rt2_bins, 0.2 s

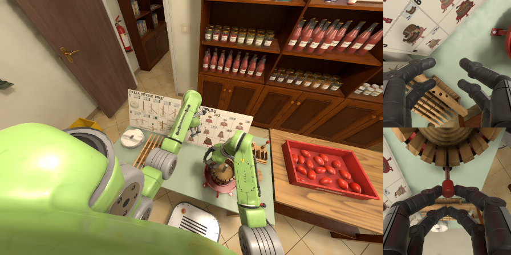R 378 47 214, -4 39 -92, -99 -10 0, 11, tips 18 -12 146, 18 16 146, -18 5 146, -18 -5 146. L 520 197 209, 0 -1 -100, -63 -78 1, 34, tips 19 25 146, 18 -25 147, -18 -25 146, -18 25 146. Base. Head 22 54. Camera 101 28 856, 55 22 -81, 38 -93 0

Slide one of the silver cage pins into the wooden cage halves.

0 128 128 124 128 128 128 255 128 128 128 128 128 128 128 128 128 128 128 128 128 128 128 128 128 128 187 128 128 128 128 128 128 128 128 128 128 128 128 128 128 128 128 128
